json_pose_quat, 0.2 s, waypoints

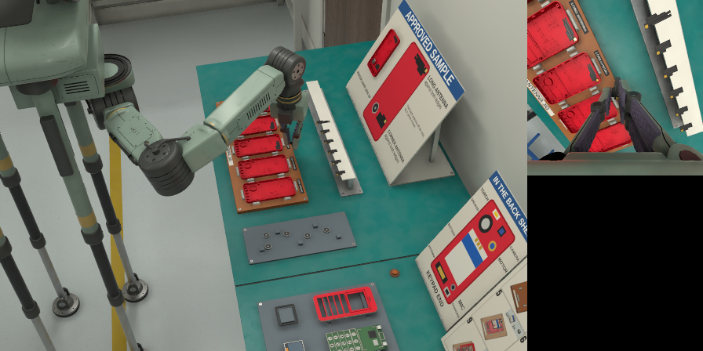R 658 -122 69, 5 10 -99, 90 -43 0, 12. Base. Camera 423 -1399 1203, 9 71 -70, 98 -17 -5
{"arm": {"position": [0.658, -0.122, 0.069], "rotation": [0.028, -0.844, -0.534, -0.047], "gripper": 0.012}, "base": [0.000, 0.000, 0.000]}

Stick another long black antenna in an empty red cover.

{"arm": {"position": [0.645, -0.140, 0.065], "rotation": [0.020, -0.798, -0.602, -0.026], "gripper": 0.007}}
